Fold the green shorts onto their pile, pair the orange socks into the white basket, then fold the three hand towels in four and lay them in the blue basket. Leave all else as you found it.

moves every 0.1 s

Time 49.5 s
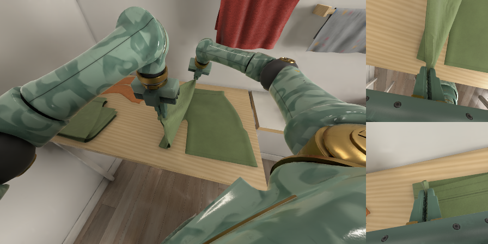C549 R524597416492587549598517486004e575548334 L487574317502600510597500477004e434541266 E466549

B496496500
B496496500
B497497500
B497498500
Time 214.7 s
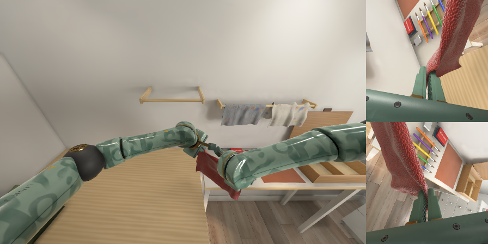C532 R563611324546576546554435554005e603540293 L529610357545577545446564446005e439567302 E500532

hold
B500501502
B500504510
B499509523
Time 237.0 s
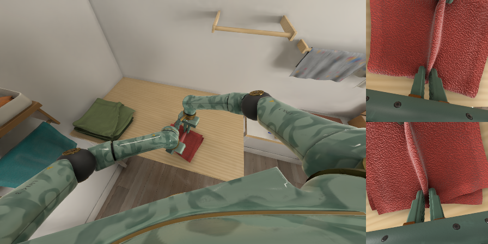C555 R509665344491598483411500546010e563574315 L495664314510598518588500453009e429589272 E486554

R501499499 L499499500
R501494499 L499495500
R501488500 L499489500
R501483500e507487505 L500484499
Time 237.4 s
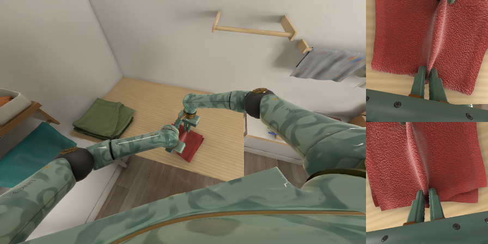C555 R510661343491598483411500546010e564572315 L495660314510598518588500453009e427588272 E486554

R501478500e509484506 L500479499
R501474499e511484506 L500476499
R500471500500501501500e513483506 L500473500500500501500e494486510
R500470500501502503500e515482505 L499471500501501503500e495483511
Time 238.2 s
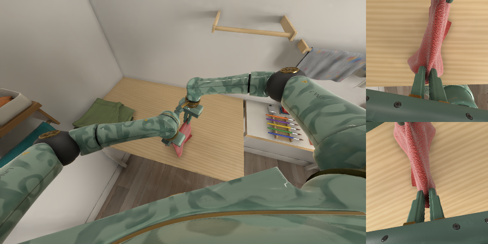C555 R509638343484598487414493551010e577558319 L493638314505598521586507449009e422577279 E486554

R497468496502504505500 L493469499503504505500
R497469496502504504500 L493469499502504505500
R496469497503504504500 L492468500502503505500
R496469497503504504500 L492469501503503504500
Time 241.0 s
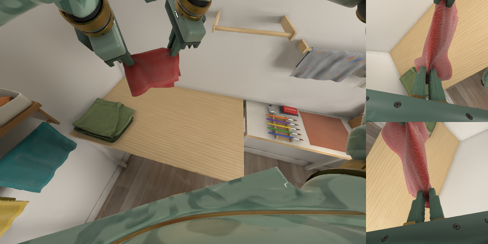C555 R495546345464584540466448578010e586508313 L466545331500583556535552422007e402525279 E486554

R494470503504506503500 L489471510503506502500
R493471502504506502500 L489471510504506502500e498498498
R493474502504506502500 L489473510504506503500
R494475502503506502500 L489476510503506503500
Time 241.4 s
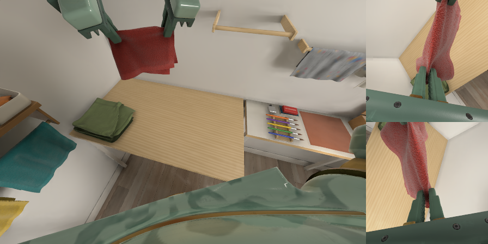C555 R492533346465580548475443578010e582501310 L461533335503580560525557422007e401523277 E486554

R495478502503505502500 L491479509503505502500
R496483502503504502500 L493483507503504501500
R497487501 L495487505502503501500
R498490500501502501500 L496491504502502501500
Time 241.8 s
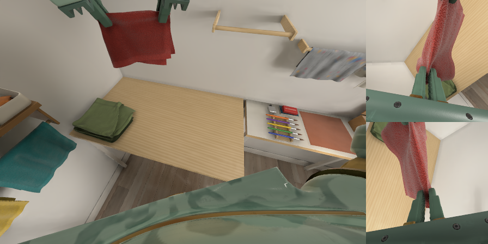C555 R490526347466578552480440577010e579497309 L458526339505578562520560422007e401522277 E486554

R500495501 L498495502501501501500
L499498500
hold
hold
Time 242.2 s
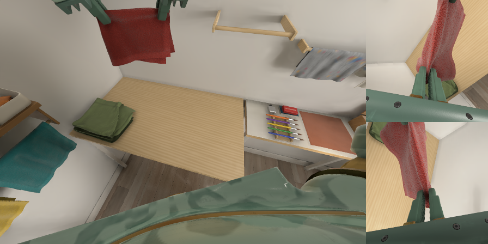C555 R490526347466578552481439577010e578496308 L458526339505578562520560423007e401521277 E486554

hold
hold
B500501504
R501499499 B501504511
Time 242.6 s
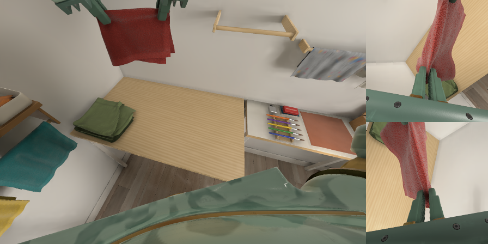C555 R490526347466578552481440577010e579496308 L458526339505578562520560423007e401521278 E486554

B502507520
B503510530
B504513539
B505516547
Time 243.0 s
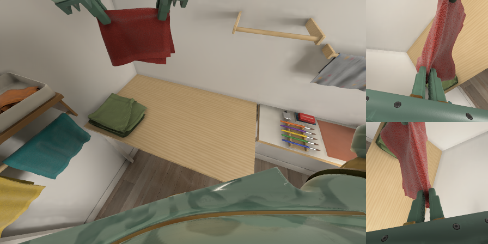C555 R490526347466578552481440577010e581496307 L458526339505578562519560423007e403521279 E486554

B505518554
B506520560
B506522567
B506524571
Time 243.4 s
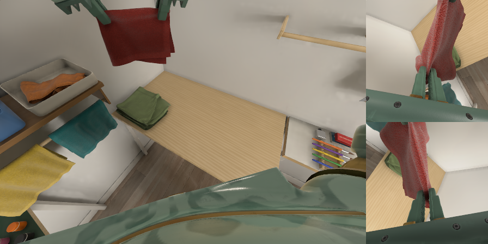C555 R490526347466578552481440577010e582496306 L458526339505578562519560423007e404521280 E486554

B506526575
B507527579
B507527581
L499499499 B507527581
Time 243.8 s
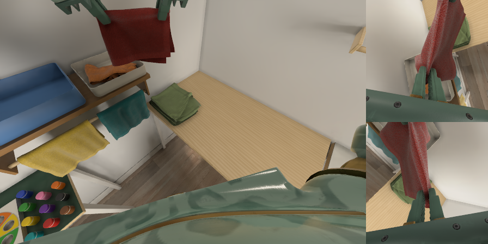C555 R490526347466578552481440577010e579496308 L458526339505578562519560423007e401521277 E486554

B507528581
B507527579
B507526576
B506524573
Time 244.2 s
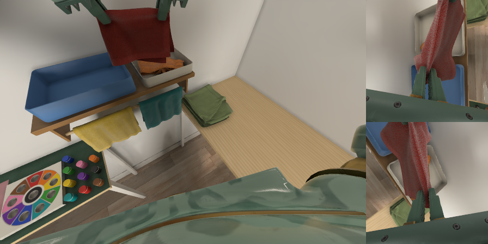C555 R490526347466578553481440577010e583496306 L458526339505578562519560423007e404521280 E486554

B506523569
B506521563
B506519557
B505517550
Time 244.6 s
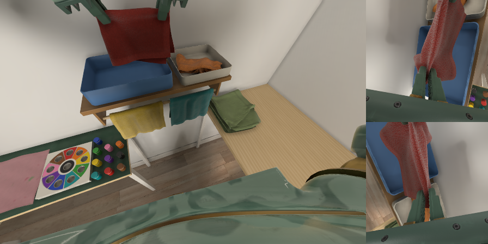C555 R490526347466578553481440577010e581496307 L458526339505578562519560423007e403521279 E486554

B504514541
B503511533
B502508525
B501505516
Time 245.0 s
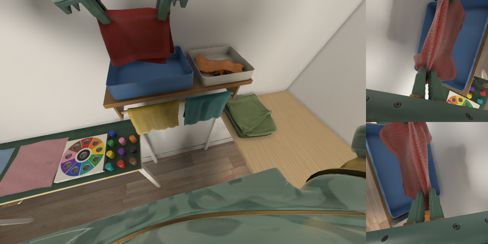C555 R490526347466578553481439577010e579496308 L458526339505578562519560423007e401521277 E486554

hold
hold
hold
L501499499500500500500 B500500500
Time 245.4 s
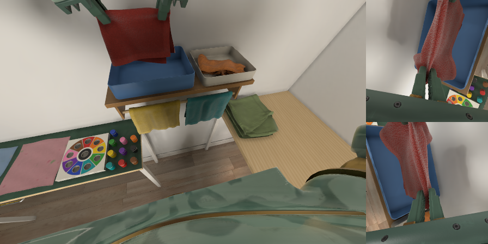C555 R490526347466578553481439577010e578496308 L458526339505578562519560423007e401521277 E486554

hold
E504494
E519474
E538447
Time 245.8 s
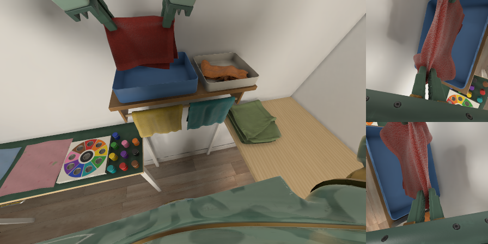C551 R495527347468578554484439578010e582497304 L463527340508578562516560422007e403523281 E488551

E552427
L499500500 E551428
E536450
hold
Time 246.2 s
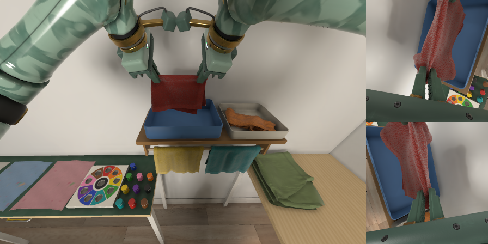C536 R518533344479578559499439580010e595504285 L485533343520578559500560420007e415529297 E499535

L500499499
hold
hold
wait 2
R500499502 L500500502
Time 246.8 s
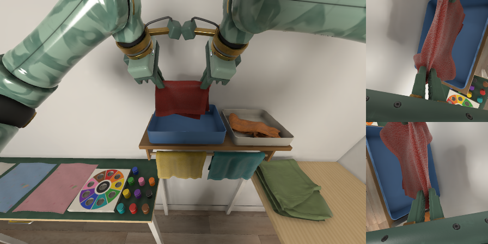C535 R520534344480578559500439580010e596504284 L487534344521578559499560420007e416530298 E500534

R501500505 L501500505
R502500509499500500500 L501500509499500500500
R503500512 L502501512
R503500514498500500500 L503501514498500500500
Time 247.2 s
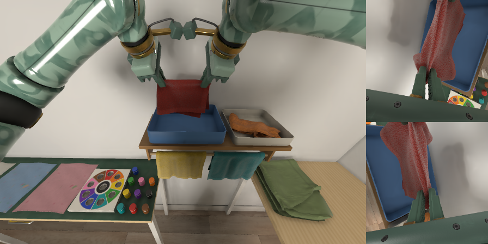C535 R520534348480579558501441580010e595505285 L488534348521579558499559419007e418530299 E500534

R503501516 L503501516
R504502517498501500500 L502502518498499500500
R504502517 L503503518
R503503516498500500500 L503503517498500500500
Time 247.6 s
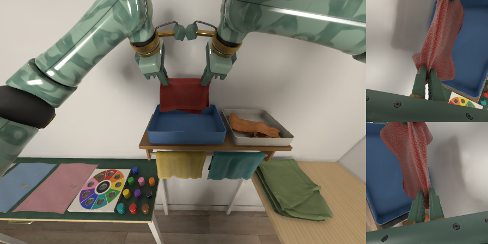C535 R522535356480581556501443582010e593508288 L489535356520581555499557418007e423531300 E500534

R503503515498500499500 L502504515498500500500
R503503514498500499500 L502504514498500500500
R502504512498501500500 L501505512
R502505510 L501505510498500500500
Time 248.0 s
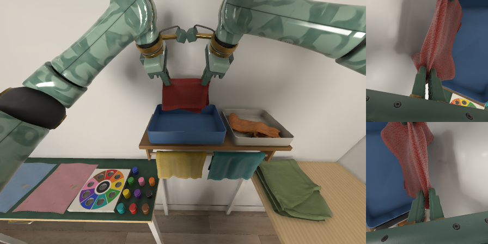C535 R523537362481583553501446584010e589510291 L490537362521582553498554416007e428533302 E500534

R502505509499500500500 L500506509498499500500
R501506507498500500500 L500506507498499500500
R501507506 L500507506
R501510505498500500500 L500510505499500500500
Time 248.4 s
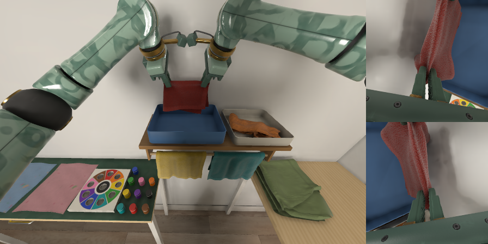C535 R523540365480584551501448585010e588512293 L490540366521584551499552415007e430534302 E500534

R500513504 L499514505499500500500
R500516504499500500500 L499517504498500500500
R500518504499501500500 L499518504
R501519503498500500500 L499519503499499500500
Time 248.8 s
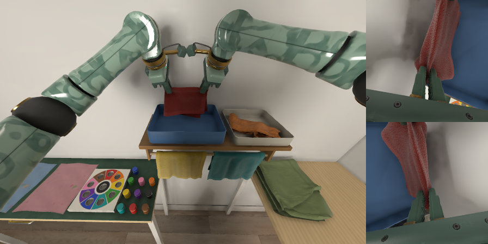C535 R523548367480585549502450587010e587516295 L490548368521585549498550413007e430538303 E500534

R500519502 L499519502498499500500
R500518501499500500500 L500518501e501514501
R501517500498501499500 L500517500498500500500
R501516497497500500500 L499516497497500500500
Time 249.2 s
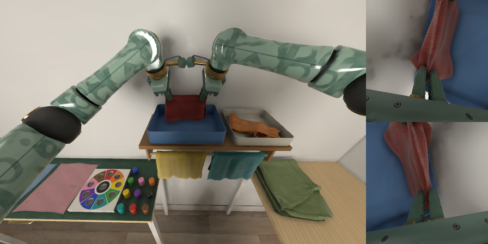C535 R523556368481586547501453588010e588520296 L490556368521586546499548412007e430544303 E500534

R500514494496500500500 L499514494497500500500
R500514491496500500500 L499514491496500501500
R500514488496500500500 L499513489496500501500
R501514486496500500500e505499498 L500513487496500500500
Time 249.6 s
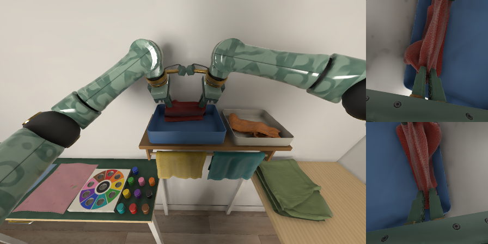C535 R523563364480589542501458591010e589522296 L490562365520589542498543410007e428547303 E500534

R501513486496500500500e505499498 L500514485496500500500
R500512486496500500500 L499513485495500500500
R500513486495500500500 L499513486495500500500
R500513486495500500500 L500513487495500500500
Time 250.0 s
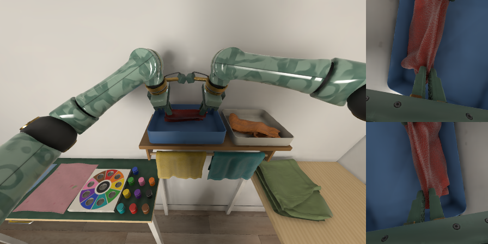C535 R523568358480591536501463593010e591523296 L490569359521591536498537407007e425550302 E500534

R501513487495500500500 L500512487495500500500
R501513487496500500500 L500512487495500500500
R500512487496500500500 L499512487495500500500
R500512487495500499500 L499512487495499501500
